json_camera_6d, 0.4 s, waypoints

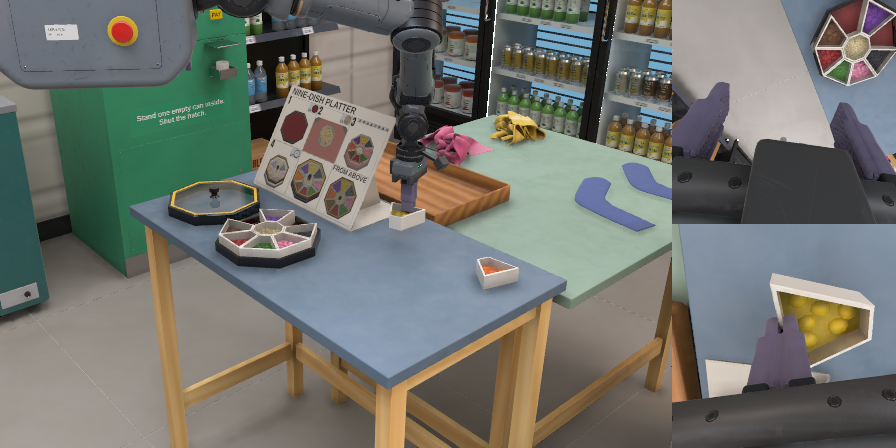R 175 -44 1839, 0 90 43, -50 37 -78, 2. L -372 -345 1646, 0 91 42, 100 -4 9, 94. Base. Camera 1674, 0 -91 -42
{"right": {"position": [0.175, -0.044, 1.839], "rotation": [0.866, 0.211, -0.454, -0.500, 0.374, -0.781], "gripper": 0.002}, "left": {"position": [-0.372, -0.345, 1.646], "rotation": [-0.095, -0.422, 0.901, 0.995, -0.042, 0.086], "gripper": 0.094}, "base": [0.000, 0.000, 0.000]}

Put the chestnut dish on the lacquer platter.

{"right": {"position": [0.026, -0.053, 1.831], "rotation": [0.734, 0.286, -0.615, -0.679, 0.316, -0.663], "gripper": 0.000}, "left": {"position": [-0.372, -0.344, 1.646], "rotation": [-0.095, -0.422, 0.901, 0.995, -0.041, 0.086], "gripper": 0.094}, "base": [0.000, 0.000, 0.000]}
